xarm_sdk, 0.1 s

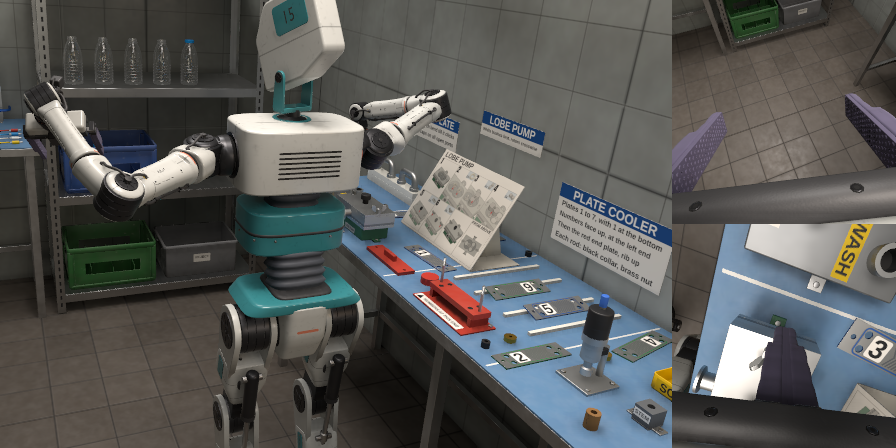R 439 -397 125, 0 1 -100, 19 -98 -1, 0. L 250 523 333, 70 -27 -66, -27 -96 10, 128. Base. Camera -1519 670 833, 83 -43 -36, -43 -90 9
right.set_servo_cartesian([439.2, -397.1, 125.4, -179.2, 0.0, 11.0])
right.set_gripper_position(0)
left.set_servo_cartesian([249.8, 523.4, 333.2, 171.1, -47.8, -9.1])
left.set_gripper_position(850)
base.move(0.0, 0.0, 0.0)

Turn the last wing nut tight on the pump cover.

right.set_servo_cartesian([421.4, -416.6, 124.9, -179.6, -0.3, 16.0])
left.set_servo_cartesian([249.7, 522.9, 333.7, 171.1, -47.8, -9.1])
base.move(0.0, -0.1, 0.0)
